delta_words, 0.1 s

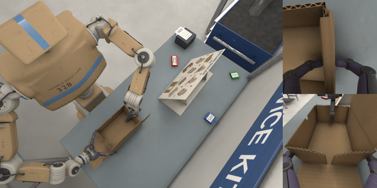R -226 1006 74, 58 54 60, 72 1 -70, 126, tips 0 -89 137, 0 89 136. L -66 1039 229, -8 99 -8, 71 12 69, 23, tips 0 18 129, 0 -21 129. Base. Camera 1049, -1 93 36, 100 1 0

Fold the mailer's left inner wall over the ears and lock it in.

R right 0 tipaway 0t500502501i500498501 L right 1 up 3 tipnear 1 tipleft 1 close 16t500491497i500516492 B500500500
